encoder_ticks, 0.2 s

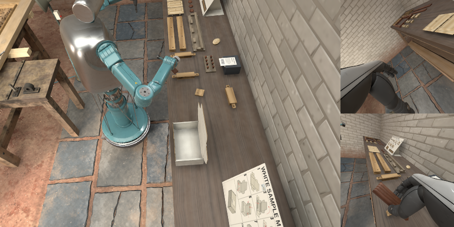R joints 21 75 -26 122 81 -46 27, 416 -259 979, -12 42 -90, 96 27 0, 27, tips 15 26 124, 21 68 126, 4 68 125. L joints 53 57 -40 76 30 -86 75, 533 564 952, 0 0 -100, -37 -93 0, 96, tips 15 10 123, 21 -103 125, 4 -104 125. Torso joints 336. Base. Camera -85 -1234 2058, 23 50 -83, 86 -50 -6
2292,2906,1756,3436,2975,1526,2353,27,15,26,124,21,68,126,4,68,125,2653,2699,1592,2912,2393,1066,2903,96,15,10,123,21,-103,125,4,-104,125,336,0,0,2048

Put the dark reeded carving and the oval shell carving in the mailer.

2295,2903,1755,3434,2975,1521,2352,12,17,43,120,20,56,122,4,63,123,2653,2699,1592,2911,2393,1067,2903,96,15,10,123,21,-104,125,4,-104,125,336,-23,12,2000
